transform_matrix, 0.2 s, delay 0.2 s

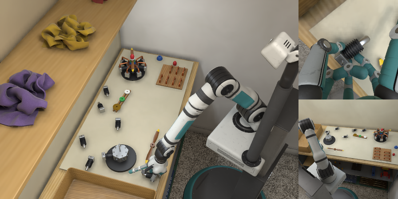R 308 459 35, 14 18 -97, 45 -89 -10, 30, tips 0 -24 147, 117 -38 125, 12 18 148, -12 18 148, 20 7 93. Base. Camera -181 1075 1487, 43 -52 -74, -77 -64 0
matrix: 0.884 0.446 0.144 0.308 0.419 -0.890 0.181 0.459 0.208 -0.099 -0.973 0.035; gripper: 0.030; thumb: 0.000 -0.024 0.147; index: 0.117 -0.038 0.125; middle: 0.012 0.018 0.148; ring: -0.012 0.018 0.148; little: 0.020 0.007 0.093
base: 0.000 0.000 0.000

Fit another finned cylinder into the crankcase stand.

matrix: 0.884 0.446 0.143 0.308 0.419 -0.889 0.182 0.460 0.208 -0.100 -0.973 0.042; gripper: 0.015; thumb: 0.000 -0.012 0.141; middle: 0.008 0.009 0.143; ring: -0.011 0.010 0.143; little: 0.019 0.007 0.093
